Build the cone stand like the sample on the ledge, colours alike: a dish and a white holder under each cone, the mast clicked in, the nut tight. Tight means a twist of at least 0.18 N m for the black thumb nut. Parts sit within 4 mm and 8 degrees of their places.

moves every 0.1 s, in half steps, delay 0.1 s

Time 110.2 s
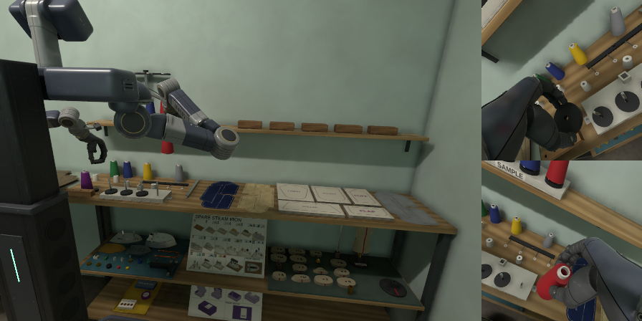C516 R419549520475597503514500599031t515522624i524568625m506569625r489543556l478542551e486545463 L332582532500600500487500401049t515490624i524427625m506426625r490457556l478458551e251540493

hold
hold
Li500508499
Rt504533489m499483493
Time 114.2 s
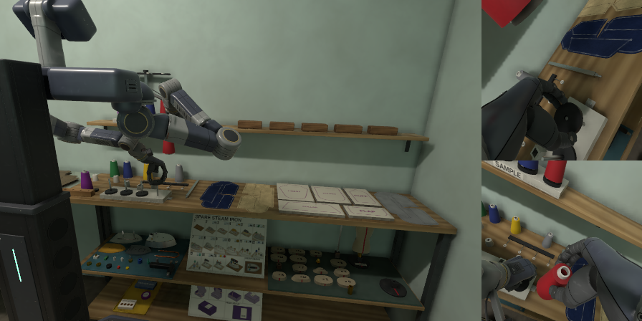C516 R420549520475597503514500599031t516522624i524568625m506569625r489543556l478542551e486545463 L401605528501600502441502419049t515489625i524426625m507426625r490457556l478458551e308550524

hold
L498502498
L500516498
L500532498
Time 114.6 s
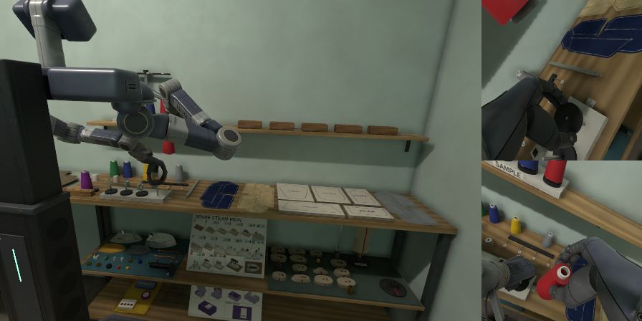C516 R420549520475597503514500599031t516522624i524568625m506569625r489543556l478542551e486545463 L401606529501600502441502419049t515489625i524426625m507426625r490457556l478458551e308550524

L498550498e498518494
L496562498e500522492
L498556498
L498538498
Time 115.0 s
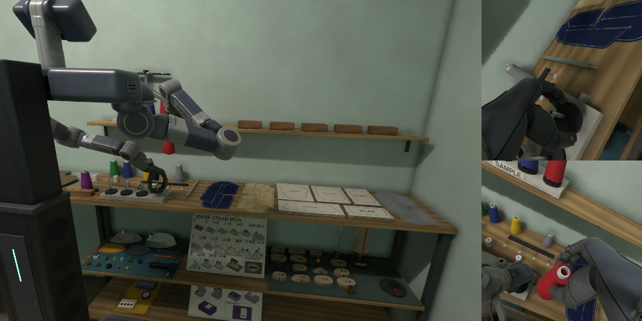C516 R420549520475597503514500599031t516522624i524568625m506569625r489543556l478542551e486545463 L401617529501600502441502419049t515489625i524426625m507426625r490457556l478458551e308554523

L498518498
hold
L498500498
hold
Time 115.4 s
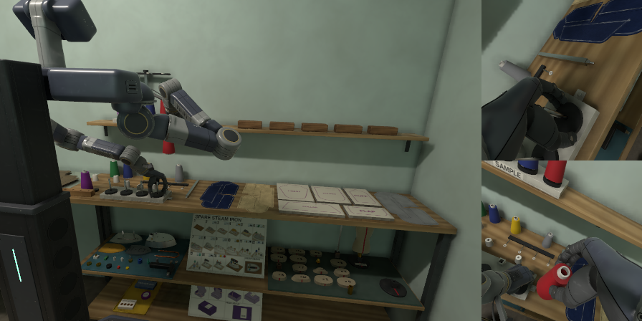C516 R420549520475597503514500599031t516522624i524568625m506569625r489543556l478542551e486545463 L401621529501600502441502419049t515489625i524426625m507426625r490457556l478458551e308557522

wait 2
L498500500t502485499i499507499m499506499
Rt501533488m500483493 Lt501495500i500502500m500502500
Lt500501500i500499500m500499500
L496494500t500502500i500498500m500498500
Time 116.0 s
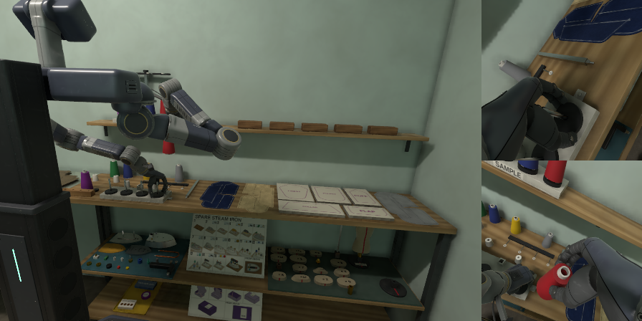C516 R420549520475597503514500599031t515522624i524567625m506569625r489543556l478542551e486545463 L401621529501600502441502419050t515490625i524426626m506425626r490457556l478458551e308557521

L490470514500498500500t499503500i500497500m500497500
L480448534500494498500t500504500i500496500m500496500
L462450558500490498500t500506500i500489500m500489500r500502504l500502504e460466510
Rt504533489i497484495 L443466574500486498500t500502500r500501504l500501503e448468504
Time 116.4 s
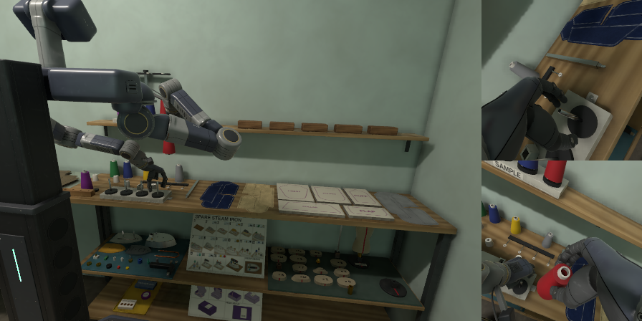C516 R420549520475597503514500599031t514522624i524567625m506569625r489543556l478542551e486545463 L398614534501600502443502418058t515494625i524422626m506421626r490457556l478458551e306555522

L431476577500484498500t500499500i499493500r500502507l501502506e440476495
L421484573500484500500r500500504l500500503e436484489
L413490563500484500500r500500504l500500503e432488483
L408492553500482500500r500500502l500500502e430488477
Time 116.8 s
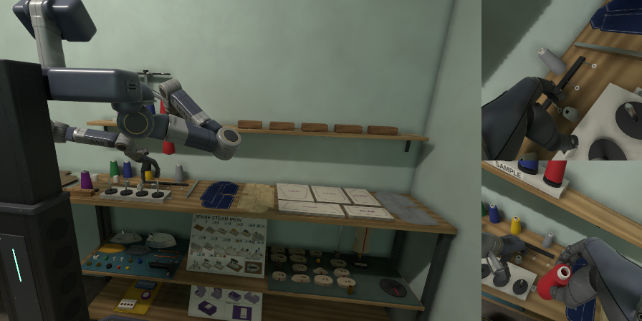C516 R420549520475597503514500599031t514522624i523567625m506569625r489543556l478542551e486545463 L385610549502600502452502412067t515495625i524413626m506413626r490459562l478460556e293549522

L404496547500482500500r500500502e432492471
L402500545500484500500e436490469
L402502545500484500500r500501501l501500501e440492467
L402502545502482500500r500501501e446490468
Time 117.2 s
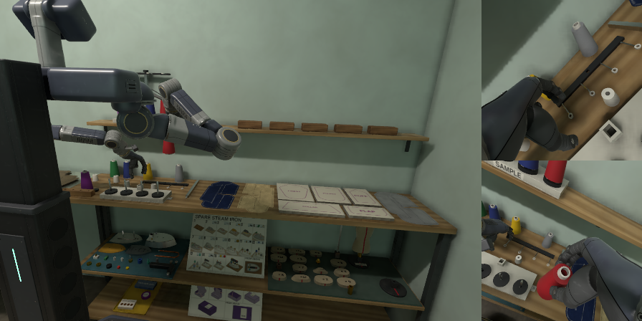C516 R420549520475597503514500599031t514522624i523567625m506569625r489543556l478542551e486545463 L362609562502600502465502406066t515494625i524413626m506412626r490459565l478460558e278547516

L402506545502482500500e452492468
L404508545500484500500r500500501l500501501e458492470
Rt505534488 L406510545500484500500e466492474
L406512549500484502500
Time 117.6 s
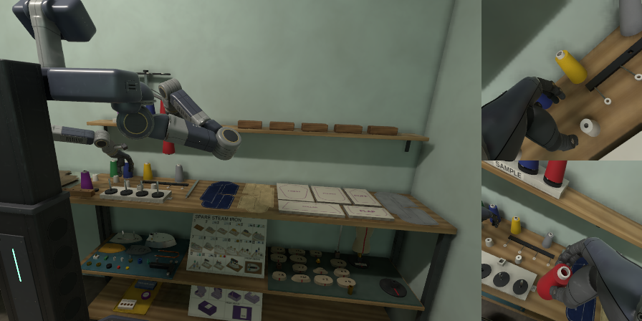C516 R420549520475597503514500599031t514522624i523567625m506569625r489543556l478542551e486545463 L341611572502600502478502403066t515494625i524413626m506412626r490460566l479461559e266545508

L412520555500484502500
L424528555498486500500
L456520534498492500500
hold
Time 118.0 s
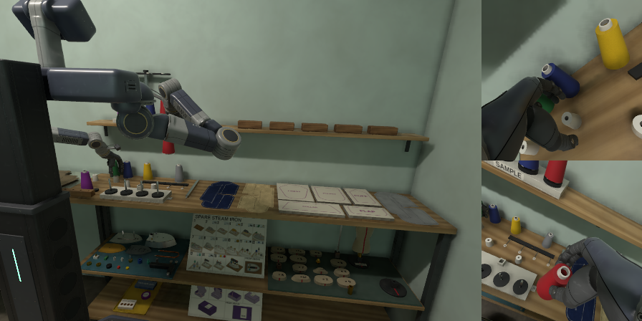C516 R419549520475597503514500599031t516522624i523568625m506569625r489543556l478542551e486545463 L323616584501600501488501401066t515494625i524413626m506412626r490460566l478461560e263545505

hold
hold
hold
hold
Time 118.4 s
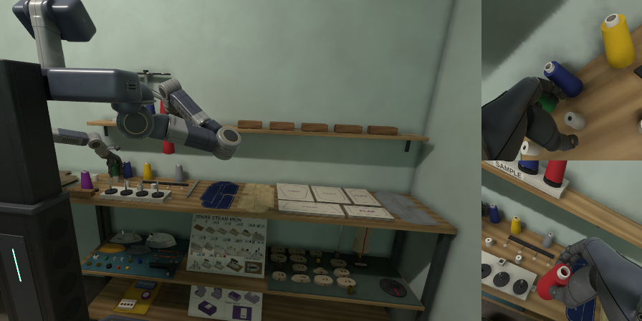C516 R420549520475597503514500599031t516522624i523568625m506569625r489543556l478542551e486545463 L323616584501600501488501401066t515494625i524413626m506412626r490460566l479461560e263546505

hold
L502500498
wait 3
L498518498502498500500t500496500i500503500m500505500e506508502
L498536498e510516502
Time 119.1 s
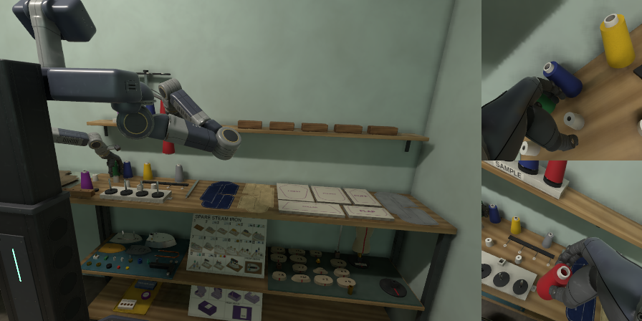C516 R420549520475597503514500599031t516522624i523568625m506569625r489543556l478542551e486545463 L323616584501600501488501401066t515494625i524413626m506412626r490460566l479461560e263546505

L500534498502500502500t500496500i500504500m500505500
L500522498t500496500i500504500m500505500
L500512498t500496500i500504500m500506500
Li500504500m500506500
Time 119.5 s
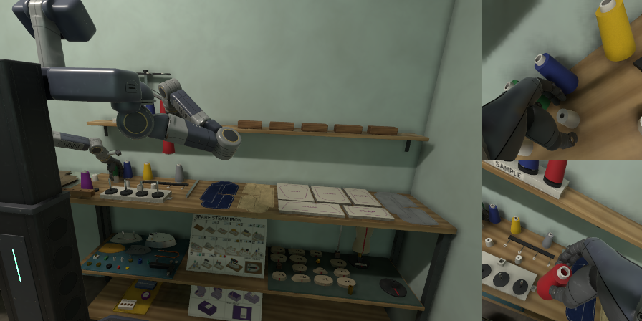C516 R420549520475597503514500599031t516522624i523568625m506569625r489543556l478542551e486545463 L323623584500600502489502401057t515490625i523417626m506418626r490460566l479461560e264549505

Lt500496500i500505500m500506500
Lt500496500i500505500m500506500
Lt500496500i500505500m500506500
Lt500496500i500506500m500506500
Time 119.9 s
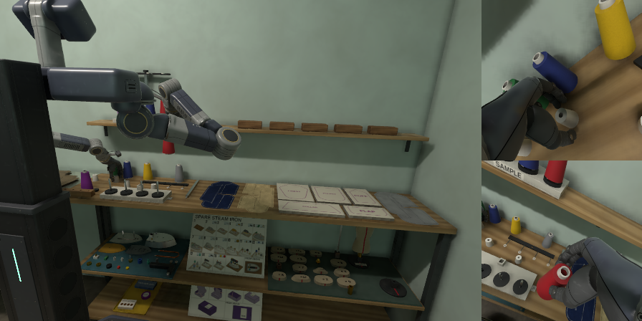C516 R419549520475597503514500599031t516522624i523568625m506569625r489543556l478542551e486545463 L323624584500600502489502401046t515485625i523423626m506426626r490460566l479461560e265549505

Lt500495500i500506500m500506500
Lt500495500i500506500m500506500
Lt500495500i500506500m500506500
Lt500495500i500506500m500506500
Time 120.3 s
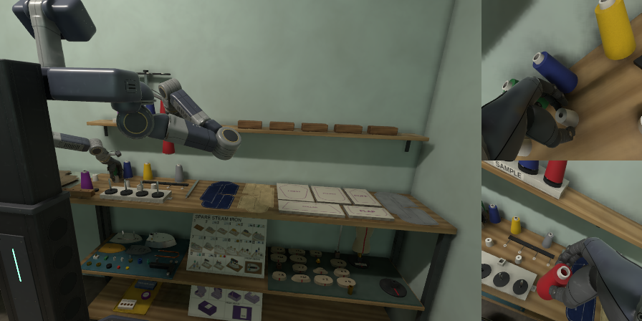C516 R420549520475597503514500599031t516522624i523568625m506569625r489543556l478542551e486545463 L323624584500600502489502401034t515480625i523430626m506433626r490460566l479461560e265549505

Lt500495500i500506500m500506500
Lt500494500i500506500m500506500
Lt499499499i500507499m500501499
Li500507500
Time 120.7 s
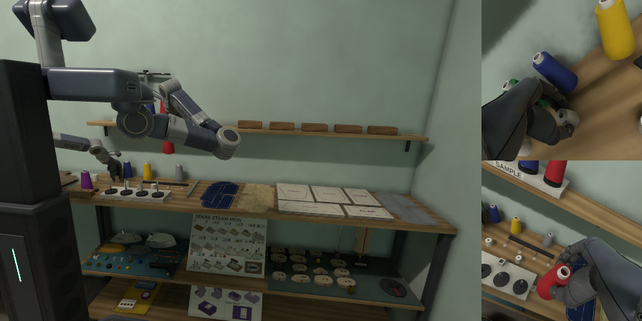C516 R420549520475597503514500599031t516522624i523568625m506569625r489543556l478542551e486545463 L323624584500600502489502401024t516476625i523436626m506439626r490460566l479461560e264549505

Lt500486497i499506498m500508497r500500499l500500499
Lt503475493i498508496m499512495r500500497l501500497
Lt503476494i498507496m499511496
Lt503474492i498510496m499512494r500500497l501499497
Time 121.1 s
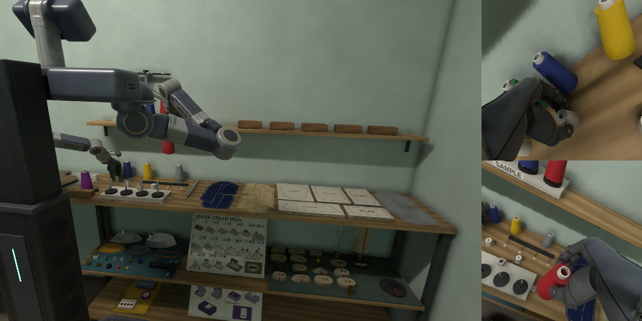C516 R420549520475597503514500599031t516522624i523568625m506569625r489543556l478542551e486545463 L323624584500600502489502401021t515475624i524440626m506440626r490460565l479461559e264549505

Lt502476493r500500497l501499497
hold
L500494496r500500497l500500498
L504472488500502498500r500500497l500500498
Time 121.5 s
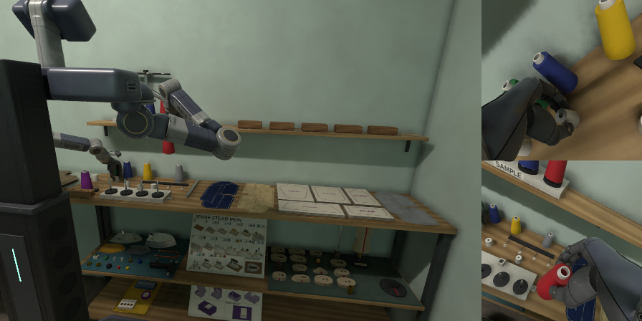C516 R420549520475597503514500599031t516522624i523568625m506569625r489543556l478542551e486545463 L323624584500600502489502401020t516474624i523439625m506440626r490460561l479460555e264549505

L508450476500504498500
L516440454500506500500r500499497l500499498e476468490
L523440432500508500500e474470484
L529446418500508500500t502475492i498511496m500513494e474478480
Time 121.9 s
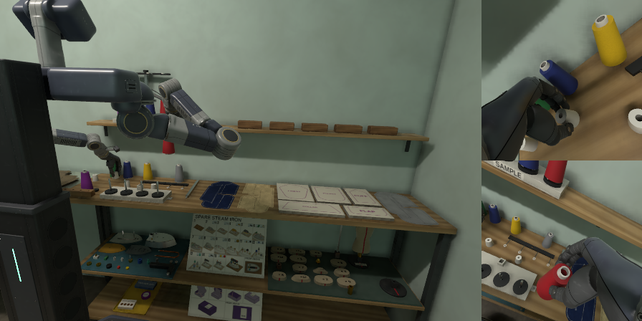C516 R419549520475597503514500599031t516522624i523568625m506569625r489543556l478542551e486545463 L325615579500600502487503401020t516474624i523439625m506440626r490460558l479460553e261545503

L531452414500508500500t502472491i498513496m499515493r499499499l500499499e480484482
L531458412498508500500t503469489i498514495m499516492e484488484
L531460414498508500500t503468488i498515494m499517491r499499499e488488488
Rt503534488 L533466410500508500500t503468488r500498499e490492490
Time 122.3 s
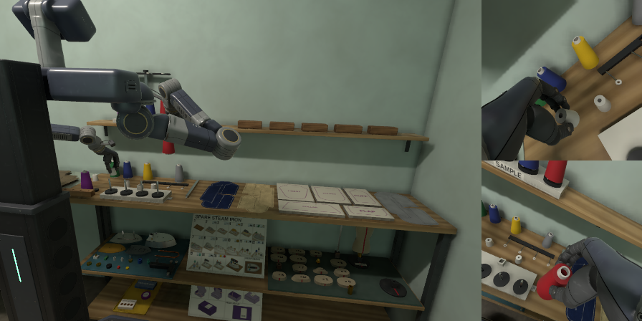C516 R420549520475597503514500599031t516522624i523568625m506569625r489543556l478542551e486545463 L331604561501600503481503402019t516474624i524439625m505441626r490458557l478459551e255541498

L533472408500510500500
L533484408498510500500
L531498414498508500500
L518502446t502471490i497513496m499516492
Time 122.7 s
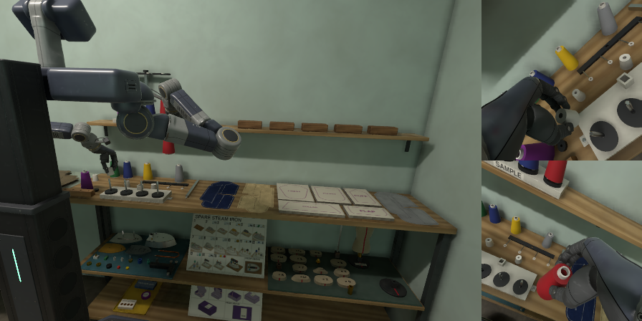C516 R420549520475597503514500599031t515522624i523568625m506569625r489543556l478542551e486545463 L338598541501600503474503403019t516474625i524440625m506440626r490457556l478458551e254541496

L506500482t502474491i497511496m499514493
Lt502477493i498510497m499513494
hold
hold
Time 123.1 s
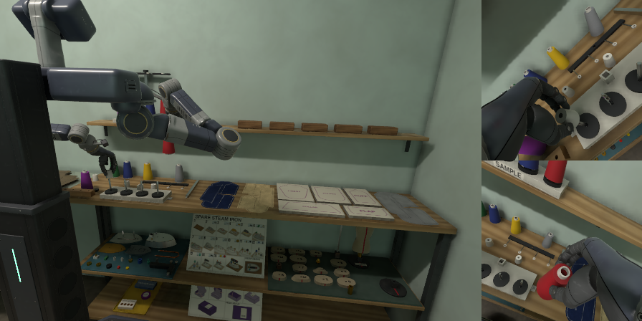C516 R420549520475597503514500599031t515522624i523568625m506569625r489543556l478542551e486545463 L341599535501600502472502404019t516474625i524439625m505440626r490457556l478458551e254544496

hold
L498502496502500504500e506494510
L498506494504500510500
L500508494504500510500
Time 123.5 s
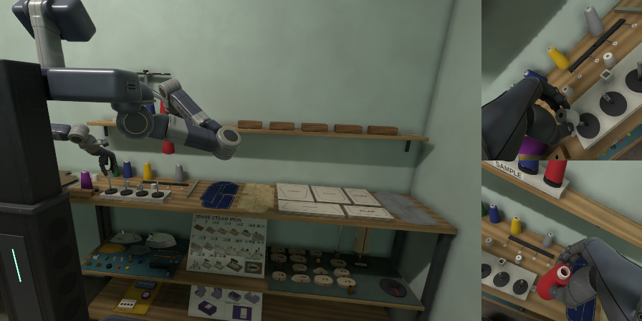C516 R419549520475597503514500599031t515522624i523568625m506569625r489543556l478542551e486545463 L340599535500600503472502404019t516474624i524439626m505440626r490457556l478458551e255543496

L502508494502500506500
L500510496502500502500
L498512496
L498508498
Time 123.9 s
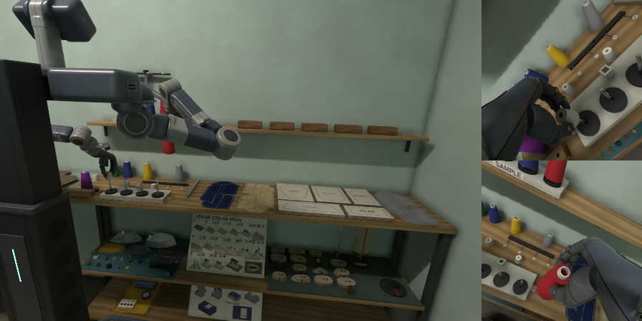C516 R420549520475597503514500599031t515522624i523568625m506569625r489543556l478542551e486545463 L340601534495600505472503404019t516474624i524439626m505440626r490457556l478458551e257544499

hold
hold
hold
L504512500
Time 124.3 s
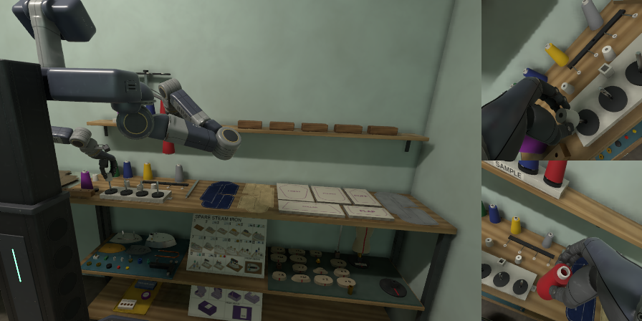C516 R420549520475597503514500599031t515522624i523568625m506569625r489543556l478542551e486545463 L340602534495600505472503404019t516474624i524439626m505440626r490457556l478458551e257545498

L506528502
L504544500
L500554498e506524494
L500548498e504520494
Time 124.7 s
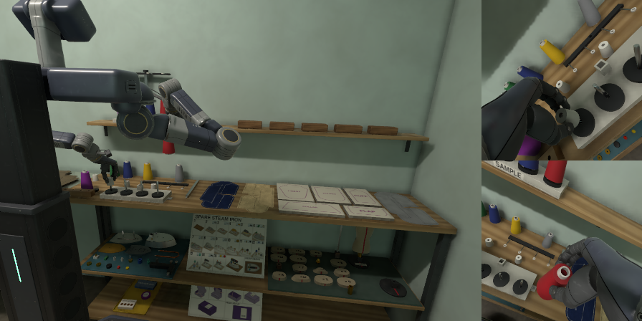C516 R420549520475597503514500599031t515522624i523568625m506569625r489543556l478542551e486545463 L341610534495600505472503404019t516474624i524439626m505440626r490457556l478458551e258548498

L500534498e502516494
L500516498t500477493i497511496m500514493e502508498
L500504498
hold
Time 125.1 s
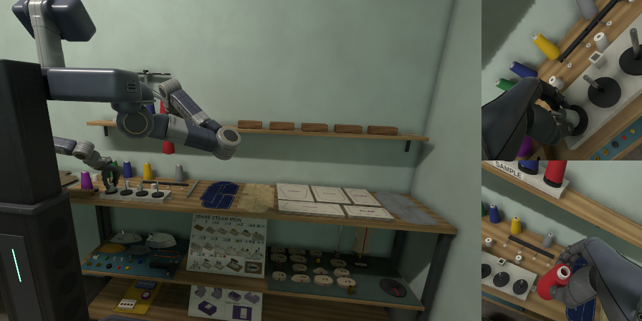C516 R420549520475597503514500599031t515522624i523568625m506569625r489543556l478542551e486545463 L341616534495600505472503404019t516474624i524439626m505441626r490457556l478458551e259552497

hold
L498500498t500488497i499506498m500507497
Lt501500500i501500500m500501500
Lt500501500i500498500m500498500
L500494498t500502500i500497500m500497500
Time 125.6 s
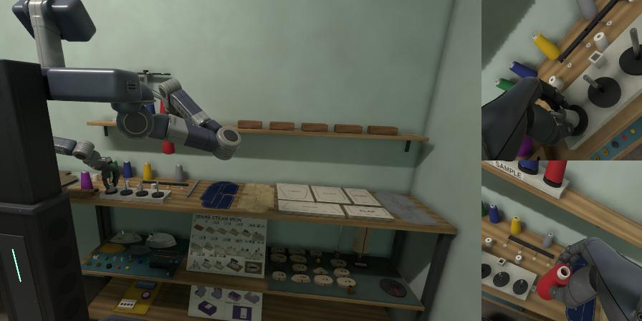C516 R420549520475597503514500599031t515522624i523568625m506569625r489543556l478542551e486545463 L341616534495600505472503404021t515475625i523439626m505440626r490457556l478458551e259552497

L498470498t500503500i499496500m500496500
L494444504500502498500t500507500i500491500m500489500r500501502l500501501
L474446526500504498500t500510500i500486500m500485500r500500504l500501504
L452464548498506498500t500506500i500489500r500501504l500501503e464436480
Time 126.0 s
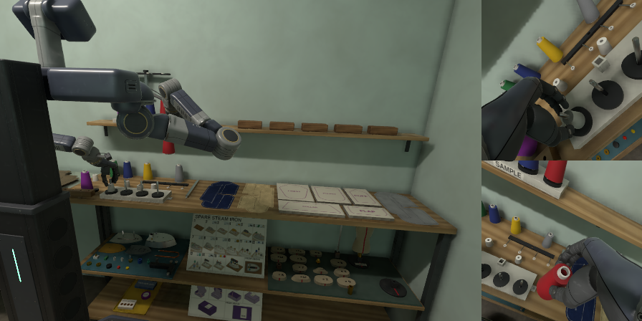C516 R420549520475597503514500599031t515522624i523568625m506569625r489543556l478542551e486545463 L341612535495600505472503404027t516478625i523435626m505437626r490457556l478458551e257549497

L437484561498506498500t499502500m501493500r500503504l501501505e464436474
L433494569500506498500r500503504l500500503e472444476
L431502571500506498500r500500503l500500503
L431506571498506498500r500499503l500500502
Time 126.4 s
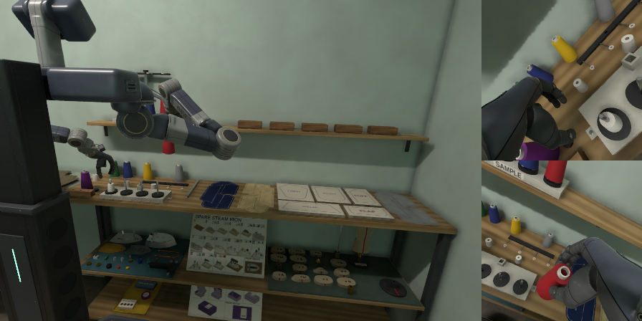C516 R419549520475597503514500599031t515522624i523568625m506569625r489543556l478542551e486545463 L330605546496600504468502405047t515485625i523423626m506423626r490459561l478460556e250536492

L433510569498506498500r500500502
L433510569500508498500r500500502e504454512
L433514569500508498500l501500501
L433514569500506498500r500500501
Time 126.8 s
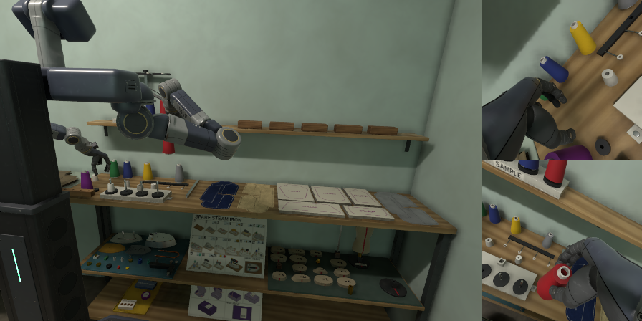C516 R419549520475597503514500599031t515522624i523568625m506569625r489543556l478542551e486545463 L314608564498600502462501407047t515484625i523423626m506422626r490459565l478460558e249526492

L433516567500506498500l500501501
L433520567500506498500l500501501
L435530563500506498500
L442534556500506498500
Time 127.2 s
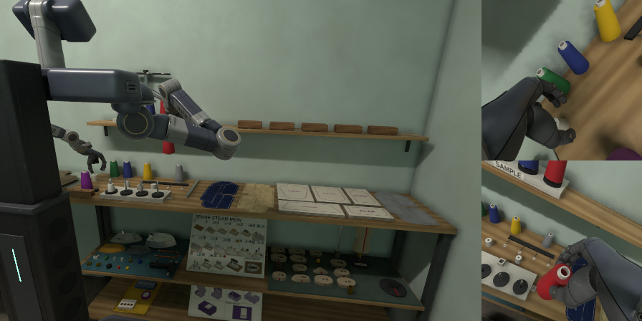C516 R420549520475597503514500599031t515522624i523568625m506569625r489543556l478542551e486545463 L299612579499600502458501409047t515484625i523423626m506422626r490459566l478461560e251525496

L464522532500506498500
Ri498485495 L488506508
L500498498
hold
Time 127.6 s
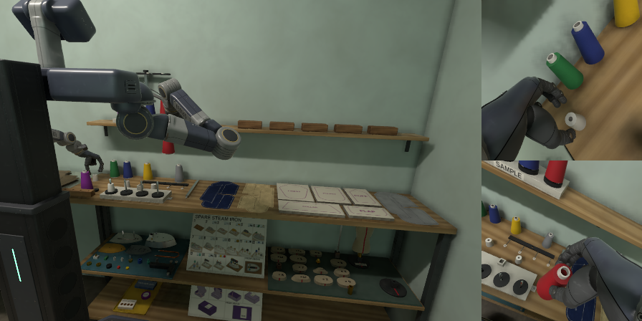C516 R419549520475597503514500599031t515522624i523568625m506569625r489543556l478542551e486545463 L291617587502600501455502411047t515484625i523423626m506422626r490460566l478461560e253537496

hold
hold
L500520496t500494500i500505500m500506500
L500538494502498500500
